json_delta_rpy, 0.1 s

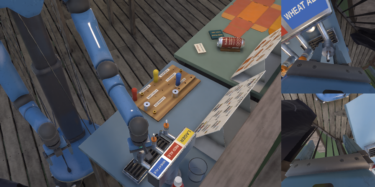R 478 -165 150, 0 0 -100, 0 100 0, 94. L 719 138 230, 0 0 -100, -33 -95 1, 37. Base. Camera 1244 -154 1341, -56 33 -76, 54 84 -4

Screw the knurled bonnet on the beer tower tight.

{"left": {"rotation": {"roll": 0.0, "pitch": 0.0, "yaw": -6.0}, "grip": 0.00}}
